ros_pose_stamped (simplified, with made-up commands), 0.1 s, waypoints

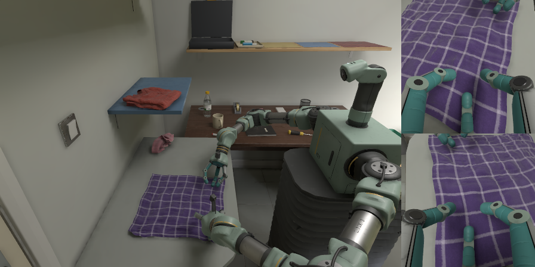R 535 -76 816, 27 72 -64, 77 -56 -30, 43, tips 0 -30 147, 26 15 147, -24 15 146. L 555 141 816, 26 -72 -64, -79 -54 29, 43, tips 0 30 147, 26 -15 147, -23 -16 146. Base. Camera 535 768 1543, 6 -88 -48, -100 -5 -2
right_pose: {position: {x: 0.5352, y: -0.0756, z: 0.8160}, orientation: {x: -0.833, y: -0.357, z: -0.293, w: 0.305}}
right_gripper: {position: 0.0430}
right_thumb: {thumb_x: 0.0000, thumb_y: -0.0302, thumb_z: 0.1468}
right_index: {index_x: 0.0259, index_y: 0.0151, index_z: 0.1468}
right_middle: {middle_x: -0.0238, middle_y: 0.0153, middle_z: 0.1464}
left_pose: {position: {x: 0.5549, y: 0.1408, z: 0.8157}, orientation: {x: 0.828, y: -0.369, z: 0.290, w: 0.306}}
left_gripper: {position: 0.0427}
left_thumb: {thumb_x: 0.0000, thumb_y: 0.0299, thumb_z: 0.1469}
left_index: {index_x: 0.0257, index_y: -0.0149, index_z: 0.1467}
left_middle: {middle_x: -0.0235, middle_y: -0.0161, middle_z: 0.1464}
base: {forward: 0.0000, left: 0.0000, turn_left: 0.000}

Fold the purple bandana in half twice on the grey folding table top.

right_pose: {position: {x: 0.5208, y: -0.0816, z: 0.8147}, orientation: {x: -0.832, y: -0.359, z: -0.293, w: 0.304}}
right_gripper: {position: 0.0453}
right_thumb: {thumb_x: 0.0000, thumb_y: -0.0306, thumb_z: 0.1467}
right_index: {index_x: 0.0258, index_y: 0.0154, index_z: 0.1467}
right_middle: {middle_x: -0.0282, middle_y: 0.0153, middle_z: 0.1473}
left_pose: {position: {x: 0.5370, y: 0.1339, z: 0.8134}, orientation: {x: 0.829, y: -0.368, z: 0.290, w: 0.305}}
left_gripper: {position: 0.0450}
left_thumb: {thumb_x: 0.0000, thumb_y: 0.0300, thumb_z: 0.1469}
left_index: {index_x: 0.0258, index_y: -0.0151, index_z: 0.1467}
left_middle: {middle_x: -0.0300, middle_y: -0.0155, middle_z: 0.1474}
base: {forward: 0.0006, left: -0.0001, turn_left: 0.000}
